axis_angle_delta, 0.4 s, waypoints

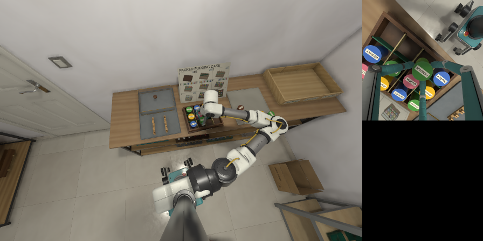R 408 -304 107, 0 -1 -100, -7 100 -1, 43, tips 0 -29 198, 24 14 199, -24 14 199. Base. Camera 99 -28 979, 38 -12 -92, -32 -95 0

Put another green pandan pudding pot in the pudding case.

position: -0.3 0.6 -4.1; rotation: 0.91 0.19 -0.38 0.4; gripper: 2.8; thumb: 0.0 0.8 -0.2; index: -1.1 -0.7 -0.3; middle: 1.0 -0.8 -0.3
base: 0.0 0.0 0.0
